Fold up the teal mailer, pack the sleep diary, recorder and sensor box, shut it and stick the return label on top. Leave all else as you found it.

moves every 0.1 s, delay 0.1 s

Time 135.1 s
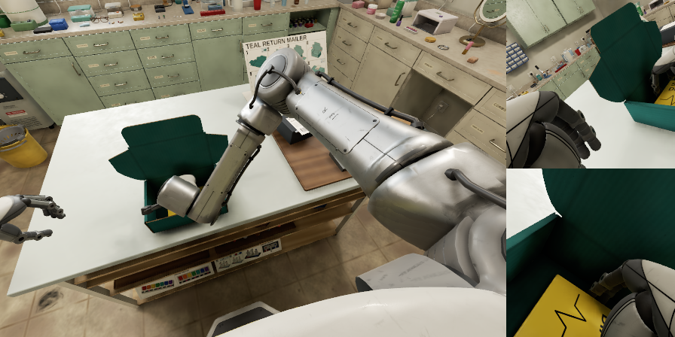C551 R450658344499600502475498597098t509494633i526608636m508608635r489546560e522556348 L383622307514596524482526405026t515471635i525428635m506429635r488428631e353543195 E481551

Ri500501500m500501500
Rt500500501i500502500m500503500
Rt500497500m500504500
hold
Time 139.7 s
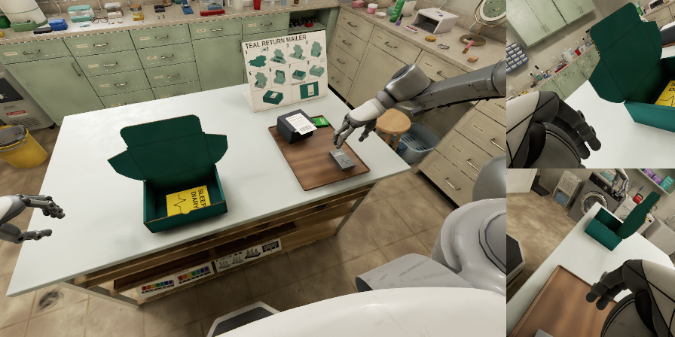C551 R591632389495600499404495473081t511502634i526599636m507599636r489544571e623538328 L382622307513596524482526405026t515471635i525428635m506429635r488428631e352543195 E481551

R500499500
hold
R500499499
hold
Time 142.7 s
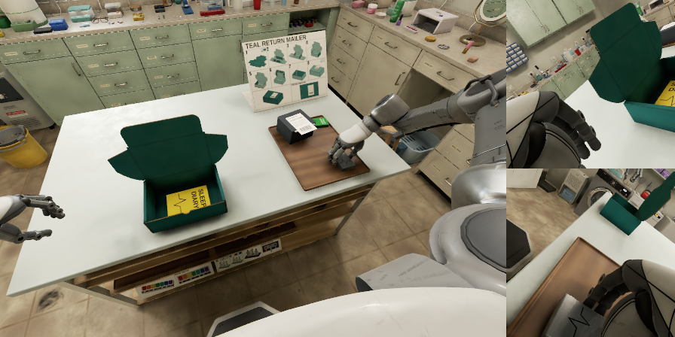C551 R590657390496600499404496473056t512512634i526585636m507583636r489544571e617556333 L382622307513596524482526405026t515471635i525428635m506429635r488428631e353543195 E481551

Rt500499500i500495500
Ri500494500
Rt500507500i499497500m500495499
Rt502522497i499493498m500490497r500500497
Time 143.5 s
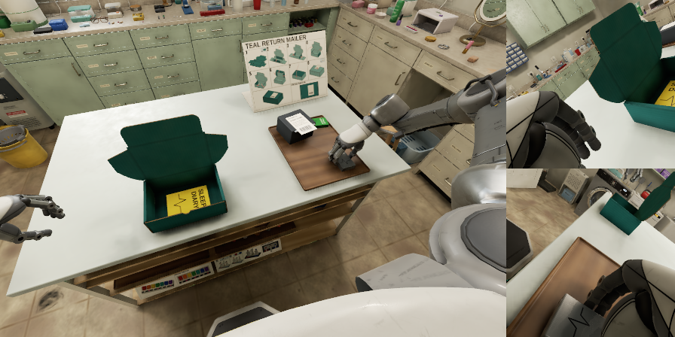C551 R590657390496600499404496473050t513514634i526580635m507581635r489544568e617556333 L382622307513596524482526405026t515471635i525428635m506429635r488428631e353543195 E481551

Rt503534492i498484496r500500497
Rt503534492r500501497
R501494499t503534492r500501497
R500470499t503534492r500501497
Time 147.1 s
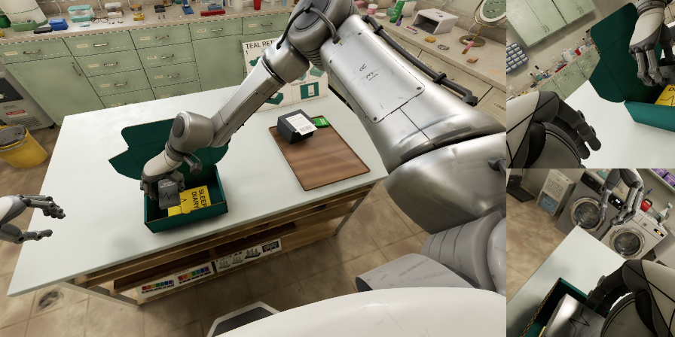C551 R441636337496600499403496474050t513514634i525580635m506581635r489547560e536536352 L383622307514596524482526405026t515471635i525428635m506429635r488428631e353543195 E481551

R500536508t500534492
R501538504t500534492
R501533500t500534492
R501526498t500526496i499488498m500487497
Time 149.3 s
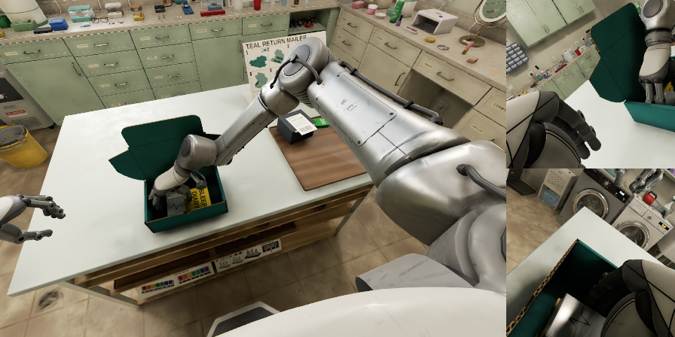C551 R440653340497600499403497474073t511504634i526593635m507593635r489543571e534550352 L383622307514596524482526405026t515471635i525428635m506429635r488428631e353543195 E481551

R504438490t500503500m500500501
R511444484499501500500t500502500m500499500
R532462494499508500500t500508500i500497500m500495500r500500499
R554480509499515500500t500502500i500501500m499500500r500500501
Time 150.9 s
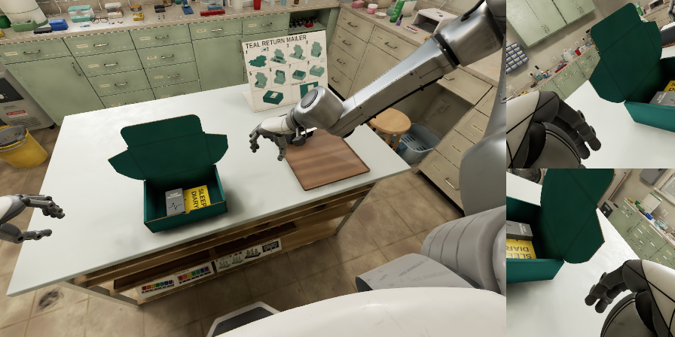C551 R520626374496600501418496557069t512508634i526594635m507593635r489543572e605519337 L382622307514596524482526405026t515471635i525428635m506429635r488428631e353543195 E481551

R544505552501519500500e510505496
R544505552500519499500
R544505552500519499500
R544505552501519499500
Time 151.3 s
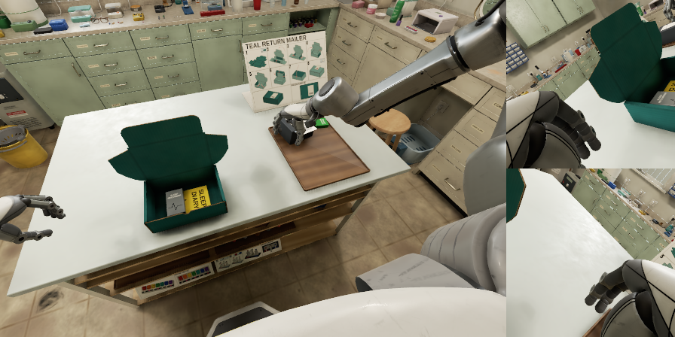C551 R539629396497600501436497577069t512508634i526594635m507593635r489543572e608522336 L382622307513596524482526405026t515471635i525428635m506429635r488428631e353544195 E481551

R544505552501519499500
R543504552501519500500
R543505552501519500500
R543505552501519499500
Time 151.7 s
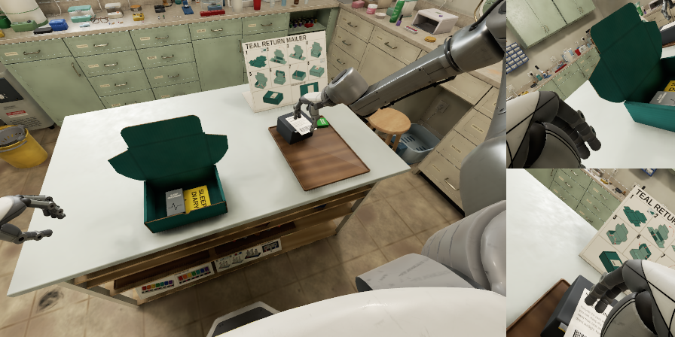C551 R557631418497600502460497591069t512508634i526594635m507593635r489543572e606526338 L382622307513596524482526405026t515471635i525428635m506429635r488428631e353543195 E481551

R543505552501519499500
R541503551502519499500
R535503543502516499500
R526502533502512499500e479519513
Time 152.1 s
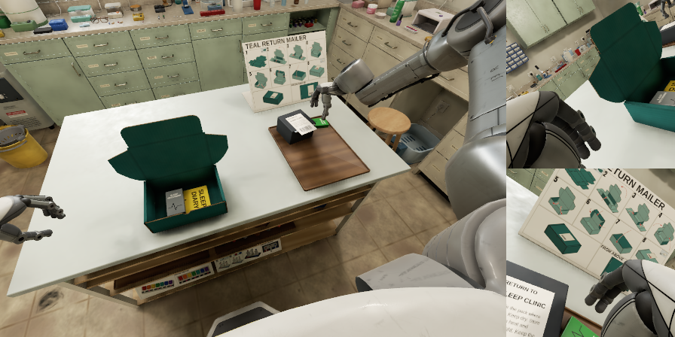C551 R574634439498600502484497599069t512508634i526594635m507593635r489543572e598532344 L382622307513596524482526405026t515471635i525428635m506429635r488428631e353543195 E481551

R514501518501507499500e488517508
Re494509504
hold
hold
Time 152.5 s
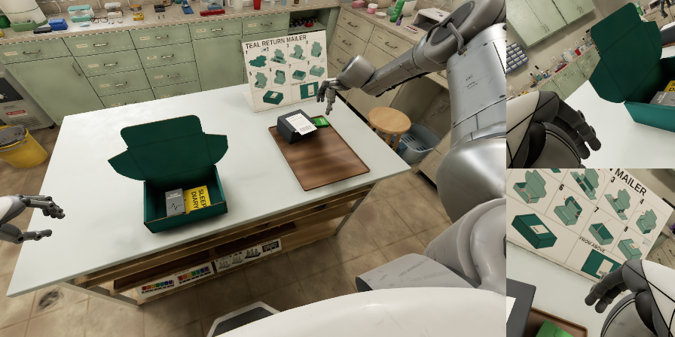C551 R578634444499600503490497600069t512508634i526594635m507593635r489543572e595535346 L382622306513596524482526405026t515471635i525428635m506429635r488428631e353543195 E481551

hold
hold
R501516501
R501533502501499499500
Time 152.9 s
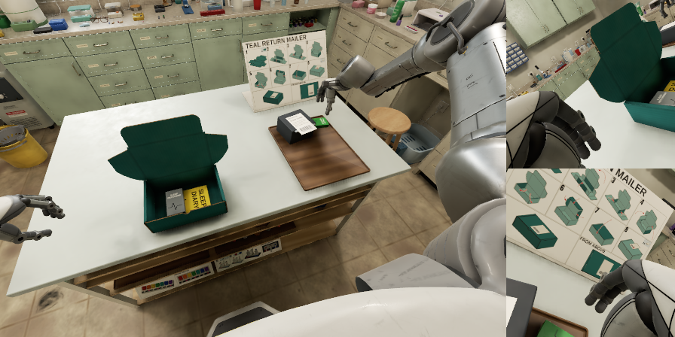C551 R578636444499600503490497599069t512508634i526594635m507593635r489543572e595537347 L382622307514596524482526405026t515471635i525428635m506429635r488428631e353543195 E481551

R500542502
R500540502501499500500
R500535500
R501527499
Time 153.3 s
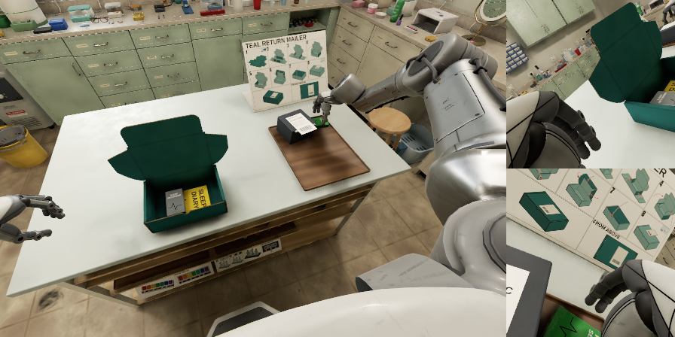C551 R577653445500600503489497599069t512508634i526594635m507593635r489543572e594553347 L382622306513596524482526405026t515471635i525428635m506429635r488428631e353543195 E481551

R501515499
hold
hold
Rt500501500i500498500m500498500
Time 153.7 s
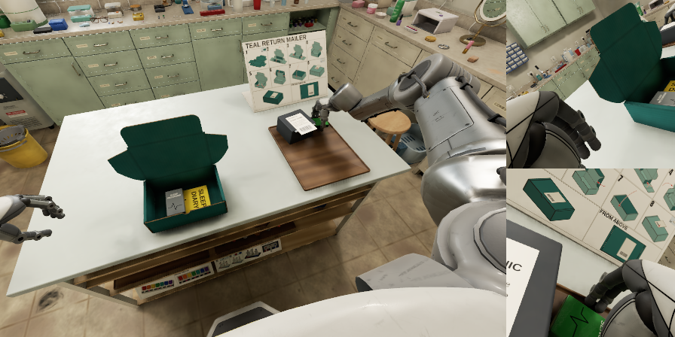C551 R578657445500600504489496599069t512508634i526594635m507593635r489543572e594558347 L382622306513596524482526405026t515471635i525428635m506429635r488428631e353543195 E481551

Rt501505500i500495500m500495500
Ri500495500
Rt501504500i500495500m500495500
Rt501504500i500495500m500495500
Rt501504500i500495500m500495500
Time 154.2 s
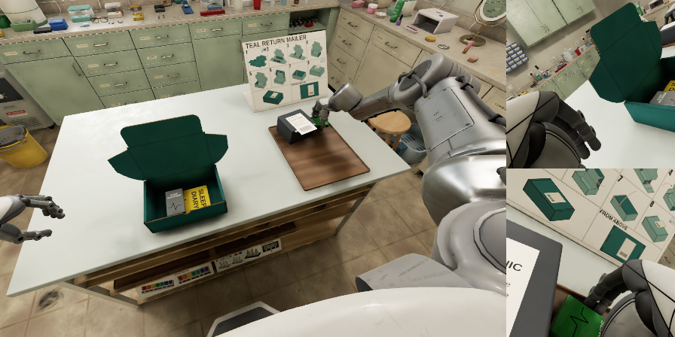C551 R578657445500600504489496599058t512513634i526587635m507588635r489543572e594558347 L382622306513596524482526405026t515471635i525428635m506429635r488428631e353543195 E481551

Rt501504500i500495500m500495500
Rt501504500i500495500m500495500
Rt501504500i500495500m500495500
Rt500501500i500499500m500499500
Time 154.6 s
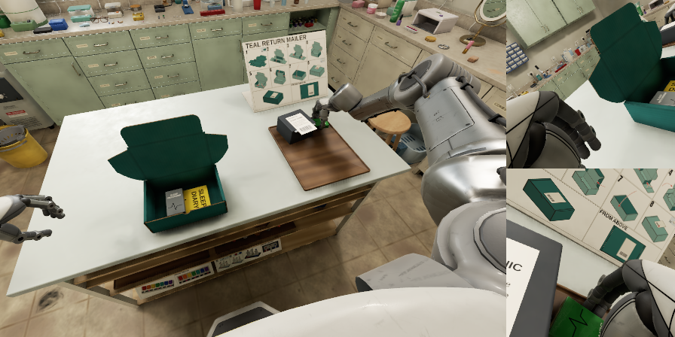C551 R578657445500600504489496599050t513516634i526582636m507582635r489543572e594558347 L382622307513596524482526405026t515471635i525428635m506429635r488428631e353543195 E481551

Rt501513498i499495499m500495498r500500498
Rt502525495i499490498m499490497r500500497
Rt503533492i499485497m499486495r500500497
Rt502531493m499486496r500500497
Rt503532492i498483496m500483495r500500497
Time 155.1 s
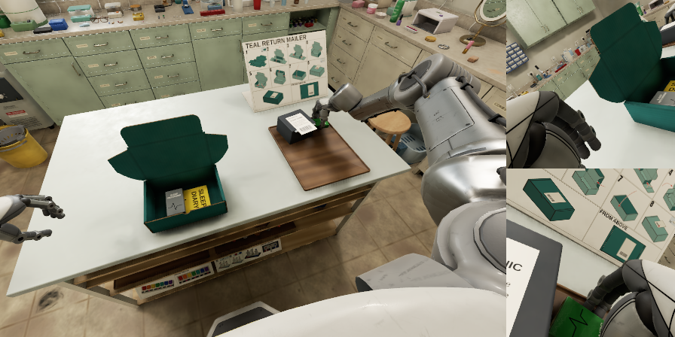C551 R578657445500600504489496599046t513519634i526581635m507581635r489543569e594558347 L382622306513596524482526405026t515471635i525428635m506429635r488428631e353543195 E481551

Rt502531492r500500497
Rt502531492r500500497
Rt502532492m499484496r500501497
Rt502532492r500501497
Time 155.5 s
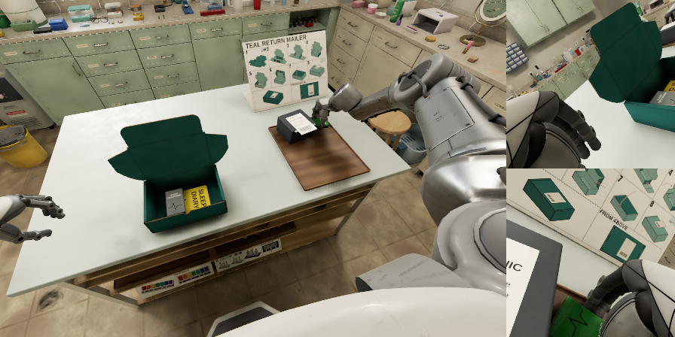C551 R578657445500600504489496599045t513519634i525580635m507581635r489544565e594558347 L382622306513596524482526405026t515471635i525428635m506429635r488428631e353543195 E481551

R500498498t502532492r500501497
Rt502532491i499484497
Rt502532491r500501498
R500499499t502532491
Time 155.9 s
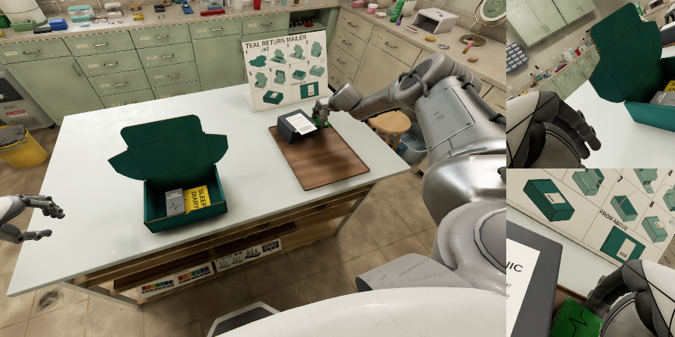C551 R578656445500600504489496599045t513519634i526580635m507581635r489545561e594558347 L382622306513596524482526405026t515471635i525428635m506429635r488428631e353543195 E481551

Rt502532492m499484495r500502499
Rt502532492
R500483499t502532492
R500455499t502532492
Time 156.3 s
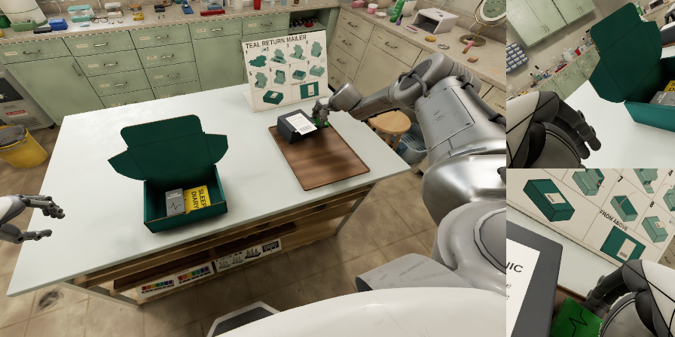C551 R577655445500600504489496599045t513519634i526580635m507581635r489547560e594556347 L382622306513596524482526405026t515471635i525428635m506429635r488428631e353543195 E481551

R497435494500496500500t502532492
R491432485500489500500t502532492
R480445472499483500500t502532492
R468466458499479500500t502532492
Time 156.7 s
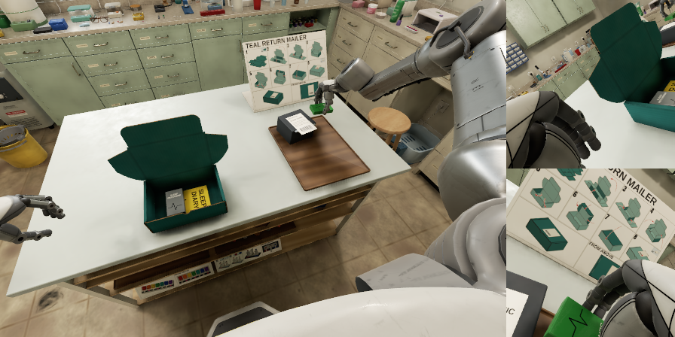C551 R573629440499600505476495597045t513519634i526580635m507581635r489547560e600532343 L382622307514596524482526405026t515471635i525428635m506429635r488428631e353543195 E481551

R460485449499477500500t502532492
R456496445499476500500t502532492
R455500444498476500500t502532492
R455501443498475501500t502532492
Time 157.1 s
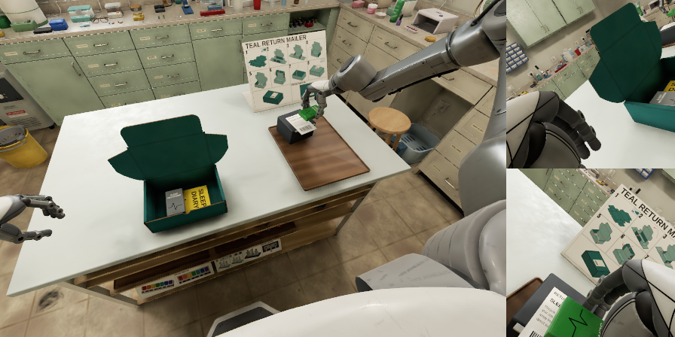C551 R555626418499600504445496584045t513519634i526580635m507581635r489547560e608525337 L382622307514596524482526405026t515471635i525428635m506429635r488428631e353543195 E481551

R455501443499475501500t502532492
R456501443499476501500t502532492
R455501443499476501500t502532492
R455501443498476501500t502532492
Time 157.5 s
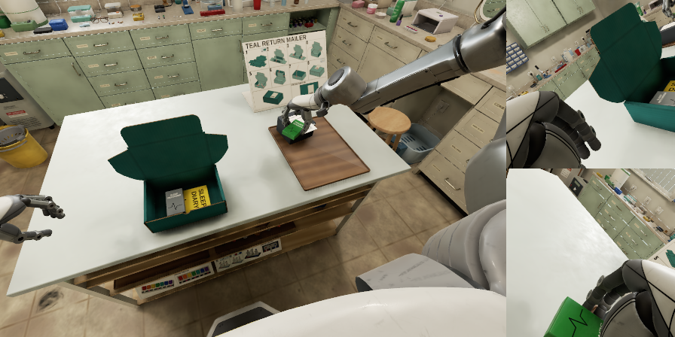C551 R537627395498600504420496560045t513519634i526580635m507581635r489547560e611524335 L382622307514596524482526405026t515471635i525428635m506429635r488428631e353543195 E481551

R455501443498476500500t502532492
R455501444499476500500t502532492
R455502443499476501500t502532492
R455501443499476501500t502532492
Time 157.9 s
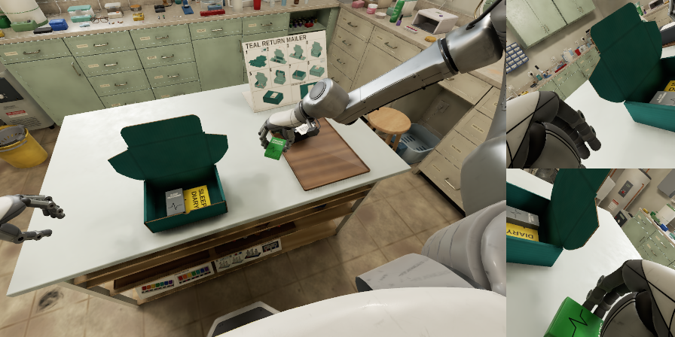C551 R518628372497600502405497530045t513519634i526580635m507581635r489547560e606524339 L382622307514596524482526405026t515471635i525428635m506429635r488428631e353543195 E481551

R453502445499476500500t502532492
R449503449499476500500t502532492
R444504456499476501500t502532492e454514523
R440506466499476501500t502532492e447520523
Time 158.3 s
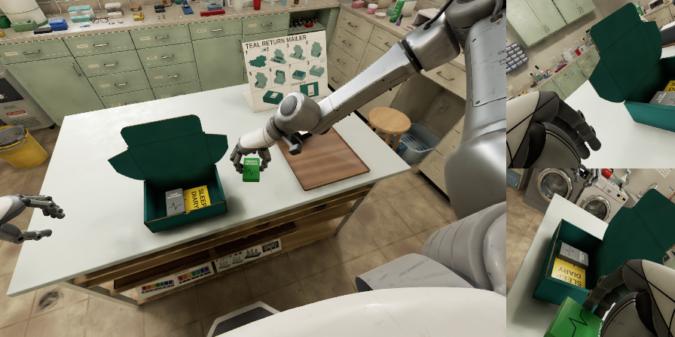C551 R497629351497600500400497496045t513519634i526580635m507581635r489547560e590525347 L382622307513596524482526405026t515471635i525428635m506429635r488428631e353543195 E481551

R436509476499479500500t502532492e440521522
R432510484499486500500t502532492
R437509490500493501500t502532492
R449507493t502532492
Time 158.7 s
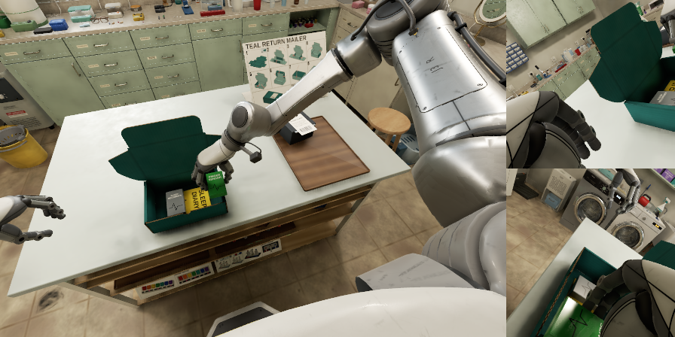C551 R470634344498600499403498474045t513519634i526580635m507581635r489547560e563533354 L382623306514596524482526405026t515471635i525428635m506429635r488428631e353544195 E481551

R467503495t502532492
R486500497t502532492
Rt501532492
R502499500500500501500t501532492
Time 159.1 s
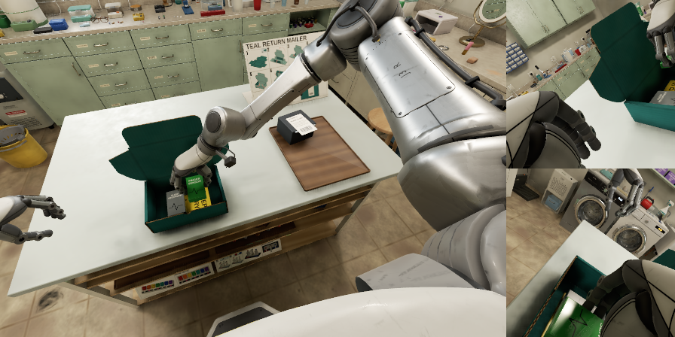C551 R461635343497600499404497474045t513519634i526580635m507581635r489547560e555534354 L383623307514596524482526405026t515471635i525428635m506429635r488428631e353543195 E481551

Rt501532492
Rt501532492
R500507503t501532492
R498520510500501501500t501532492
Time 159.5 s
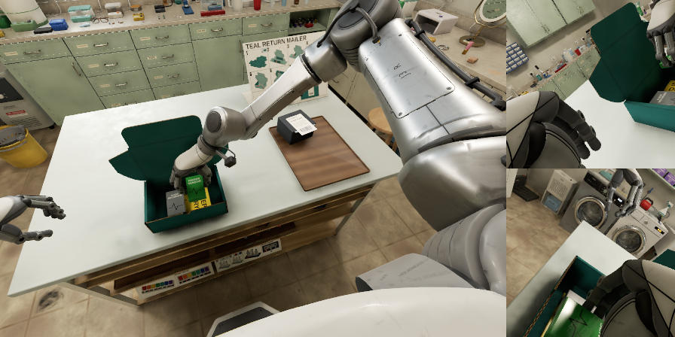C551 R460636343497600499404497474045t513519634i526580635m507581635r489547560e555536355 L383623307514596524482526405026t515471635i525428635m506429635r488428631e353544195 E481551

R498531512t501532492
R500538507t501532492
R501536502t501532492
R501531499t501532492
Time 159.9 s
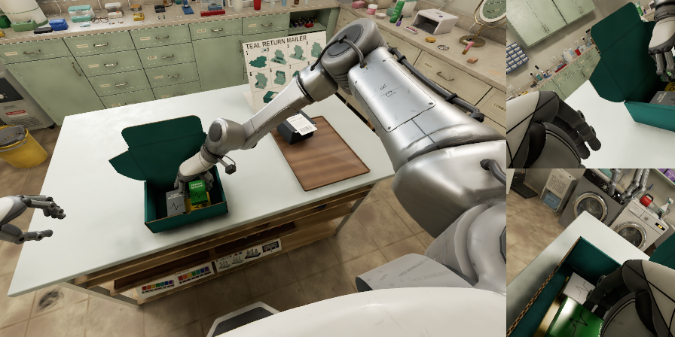C551 R459651346496600498403496474045t513519634i526580635m507581635r489547560e554550355 L383623306513596524482526405026t515471635i525428635m506429635r488428631e353543195 E481551

R501520499t500517497i499492499m500492498
R501509499t500501500i500499500m500499500
Rt500499500i500501500m500501500
hold
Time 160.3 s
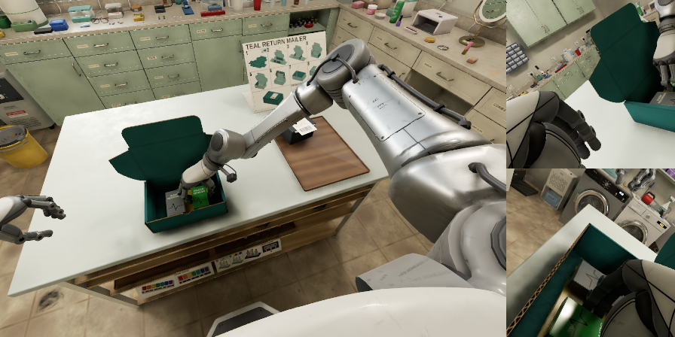C551 R459656347496600499403496475049t513517634i526581636m507582636r489547560e554555355 L383623307514596524482526405026t515471635i525428635m506429635r488428631e353544196 E481551

Rt500501500i500501500m500501500
Rt500500499i500501500m500501500
Rt499496500i500505500m500505500
Rt499493500i499509500m500509500r500498505
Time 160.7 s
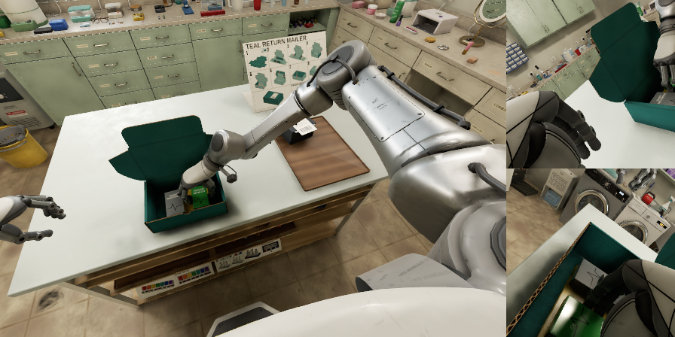C551 R459657346496600499403496475052t513515634i526583635m507583635r489547560e554556355 L383623307514596524482526405026t515471635i525428635m506429635r488428631e353544195 E481551

Rt499493500i499512499m499512500
Rt500497500i499507500m499511500r500499506
Ri500501500r500499506
Rt500501500i500498500m500504500r500499505
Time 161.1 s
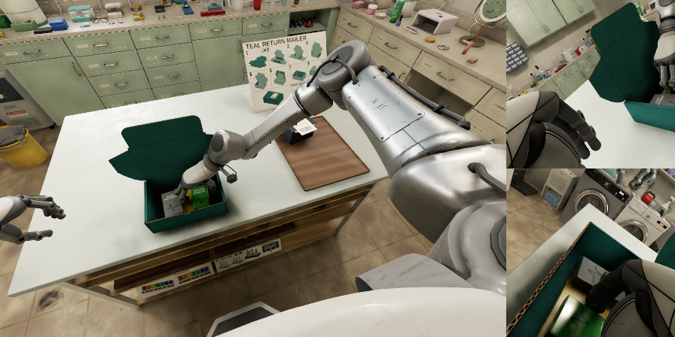C551 R459657346496600499403496475069t512509634i525594635m506596635r489545567e554556355 L383623307514596524482526405026t515471635i525428635m506429635r488428631e353544195 E481551

Ri500498500m500501500r500499504
Rt500501500m500498500
Ri500499500m501496500
Rm501495500
hold
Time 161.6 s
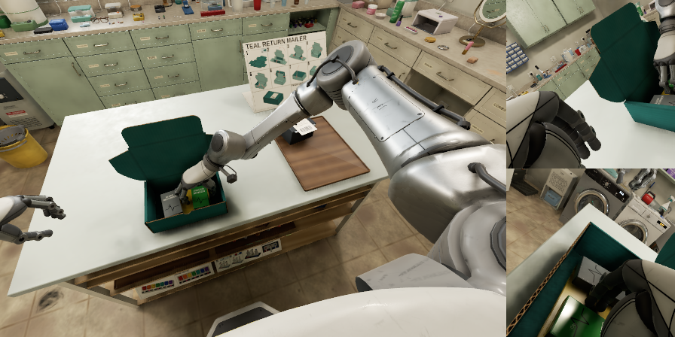C551 R459657346496600499403496475066t512510634i525591635m507594635r489544571e554556355 L383623307514596524482526405026t515471635i525428635m506429635r488428631e353543195 E481551

Rm500498500
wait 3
R502500500
hold
hold
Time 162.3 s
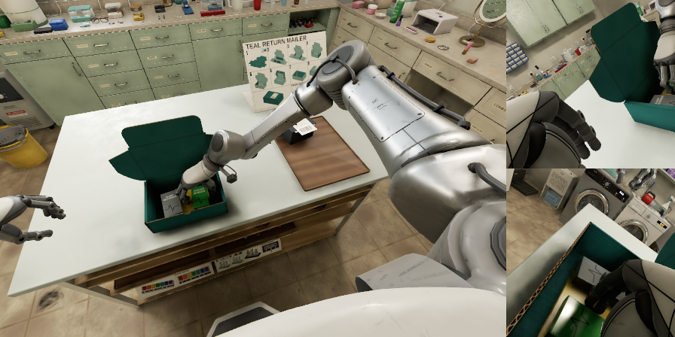C551 R459657347496600499403496474065t512510634i525591635m507592635r489544571e554556355 L383623307514596524482526405026t515471635i525428635m506429635r488428631e353544195 E481551

hold
R501474499 Lt500502499i500498500m500498500r500498500
R501449497
R503437489 Lm500498500
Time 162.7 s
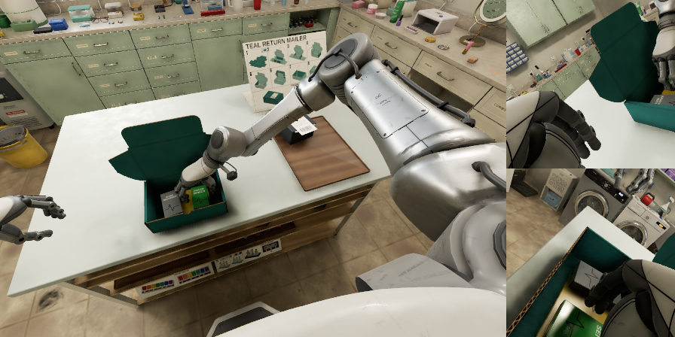C551 R459647346496600499403496475065t512510634i525591635m507591635r489544571e555546355 L383623306514596524482526405028t515472634i525427635m506427635r488427631e353544195 E481551

R504443480500502500500t500502500i500498500m500498500 L501499500501501500500
R489450476499512503500t501505500i500494500m500495500 L501501513504508498500
R471458475498523506500t501508500i500491500m500492500 L500503526507515496500
R462462475498529508500t502510500i500495500m500495500 L499505533509518494500
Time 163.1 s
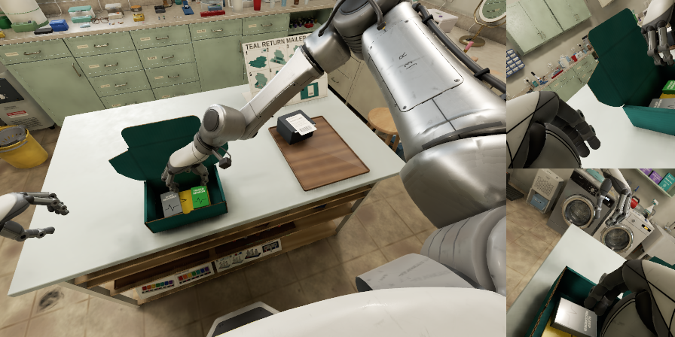C551 R454626338491600499401491491055t513515634i525585635m507586635r489544571e550525353 L382623312519594527472531409030t515473634i525426635m506426635r488426631e352556197 E481551

R462461476498531508500t501504500i500495500m500495500e454454480 L499505534509519494500
R469455479499531509500t500503500i500496500m500495500e457451475 L500505534509519494500
R478448484499530509500t500501500i500499500m500498500e466449471 L501503534510518495500
R488443492499530509500t501512498i500494499m500495499r500500498e483455474 L503503534510518495500
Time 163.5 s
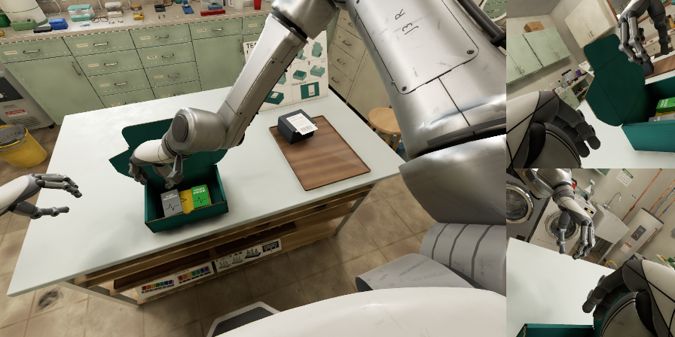C551 R441607329480598503408480535044t514520634i525580635m507581635r489544571e535503343 L383625327536588531452546425030t515473634i525426635m506426635r488426631e356580210 E481551

R495442500499530509500t500501500i500499500m500499500r500499500e494461477 L503504535509519495500
R497444511500531509500t500506500i500496500m500496500r500500499e501471483 L501504536509519494500
R494450522500531508500t499495501i500502501m500501501r500500501 L501505536509518495500
R490469537499531508500 L502506535508518495500
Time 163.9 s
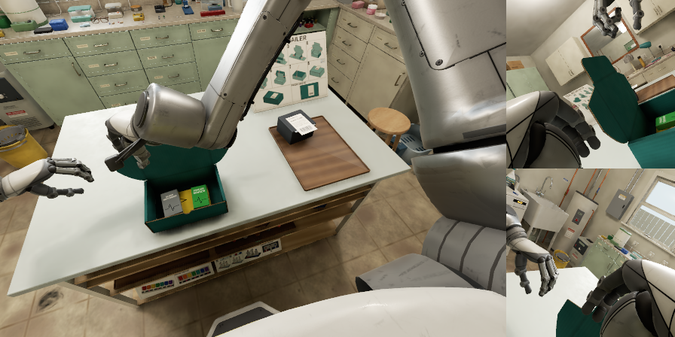C551 R437584334471595512435471571036t515526634i525577635m507578635r489544570e534489334 L384627342552580531439560448030t515473634i525426635m506426635r488426631e361593235 E481551

R485485548499530509500e483508500 L505505534508519495500
R484498555499531509500e479524509 L512504532508519495500
R485502553500529508500e475526508 L521502528508517496500
R491502533500519505500e481517504 L532500521505511498500
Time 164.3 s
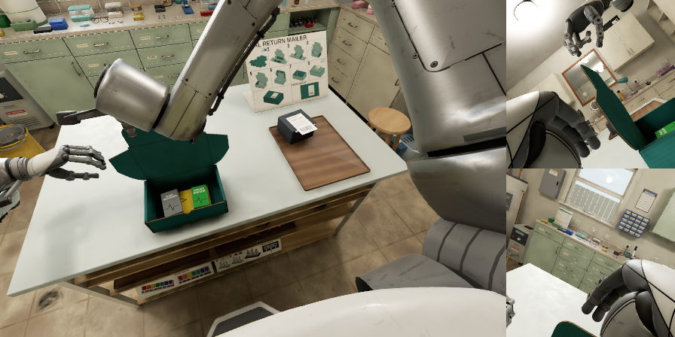C551 R431581355467592523474468591041t514522634i525579636m507579636r489544571e527495335 L389629355566571525434571473030t515473634i525426635m506426635r488426631e375594265 E481551

L537498513
L526497503
L510498498
hold
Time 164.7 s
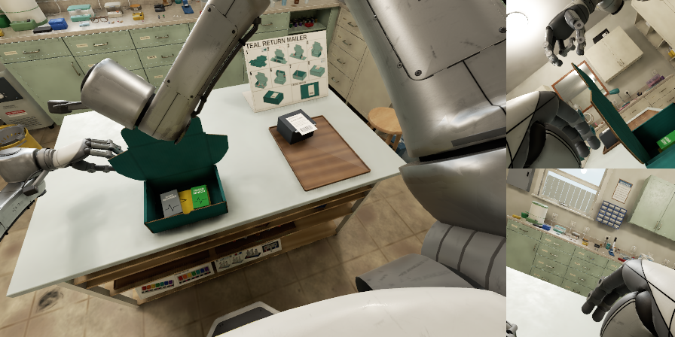C551 R429581358467591525481467593041t514522634i525579636m507579636r489544571e525496336 L398628359567570523433571477030t515473634i525426635m506426635r488426631e377596268 E481551

hold
L501499500
R502499500
L502497499
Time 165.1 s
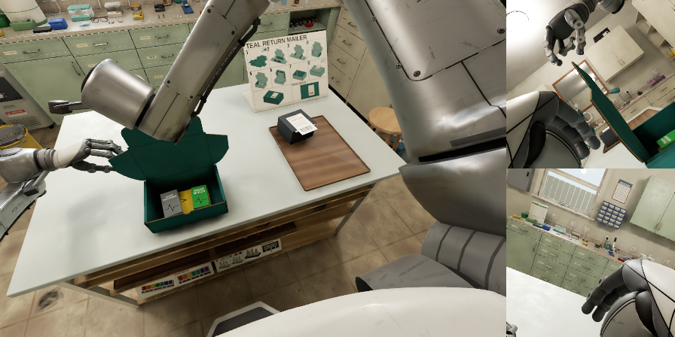C551 R429582358467591525481467593041t514522634i525579636m507579636r489544571e525496335 L398629359567570523434571477030t515473634i525426635m506426635r488426631e378596268 E481551

R502498499 L503498499
L503498500
hold
hold
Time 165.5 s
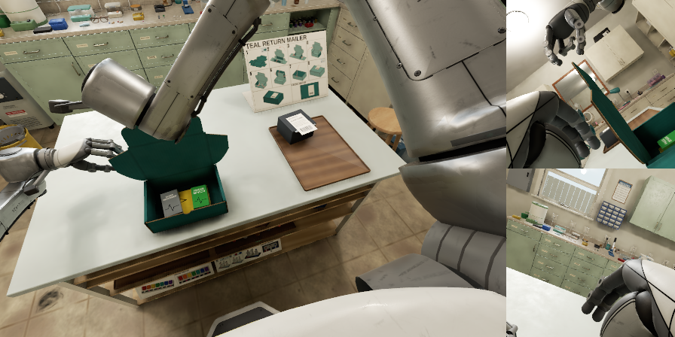C551 R429581359467591525481467593041t514522634i525579636m507579636r489544571e525496335 L399629359567570523434571477030t515473634i525426635m506426635r488426631e378596268 E481551

hold
R502511498t501504500i500496500m500496500
R502522498t501507500i500494500m500493500
R501528498501499501500t502510500i500494500m500494500e495529513
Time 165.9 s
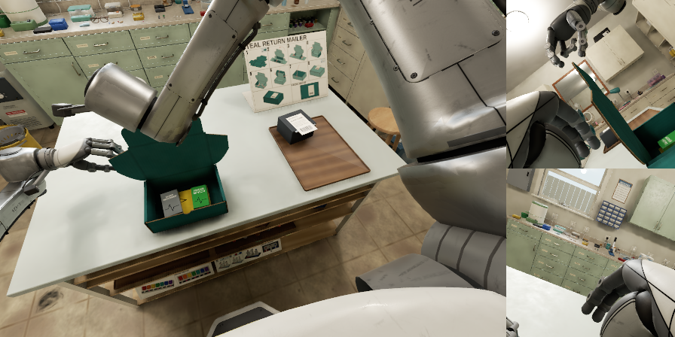C551 R429586358467591525481467593035t514525634i525576636m507576636r489544571e524500337 L399628359567570523433571477030t515473634i525426635m506426635r488426631e378596268 E481551

R501526498t501504500i500494500m500494500e499533516
R502516498t501503500i500494500m500494500e500523511
R502505498t500503501i500494500m500494500e500511505
Rt501503500i500494499m500494499
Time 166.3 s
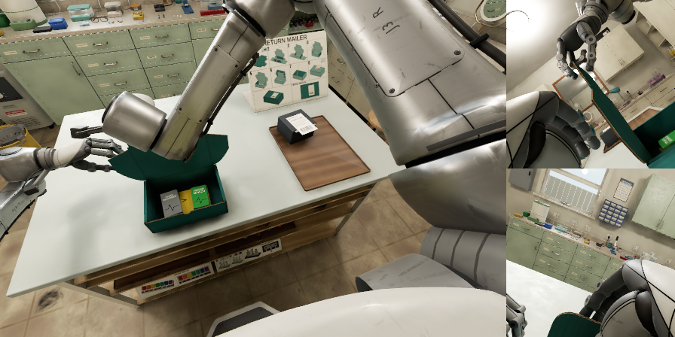C551 R430593358467591526481466592021t515531634i525568636m507568636r489544571e524508341 L399629359567570523433571477030t515473634i525426635m506426635r488426631e378596268 E481551

Rt501504500i500494500m500494500
Rt501506500i500495500m500495500
Ri500495500m500495500 L502499499
Rt501505500i500494500m500494500
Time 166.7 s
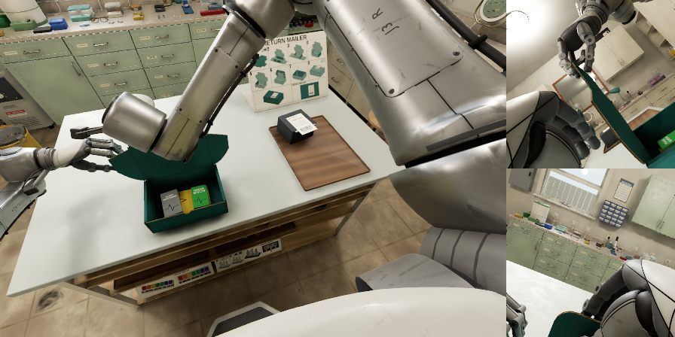C551 R429593358466591526481466592008t516537635i525562636m507561635r489544571e524508341 L399628359567570523434571477030t515473634i525426635m506426635r488426631e378596268 E481551

Rt501505500i500494500m500495500
Rt501505500i500495500m500495500
Rt500501499i500498499m500498499
Rt501512495i498494497m499494496r500500499
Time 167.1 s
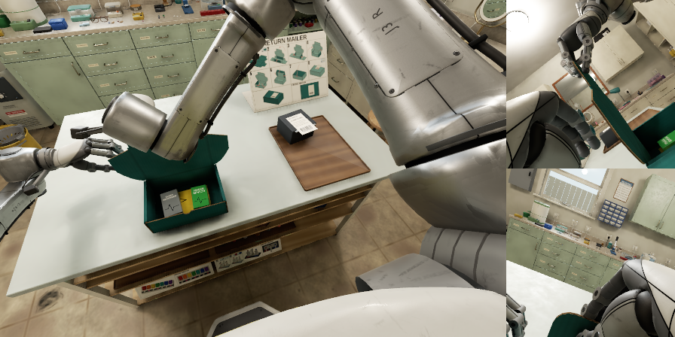C551 R430593358466591526481466592001t517540635i526557636m507557636r489544571e524508341 L399628359567570523433571477030t515473634i525426635m506426635r488426631e377596268 E481551

Rt503524490i497489495m498489494r500500497
Rt504531486i496486494m498486492
R502499499t503530486r500500497 L503498496
R502502500t503529487m501486492r500500497 L505498482500498501500
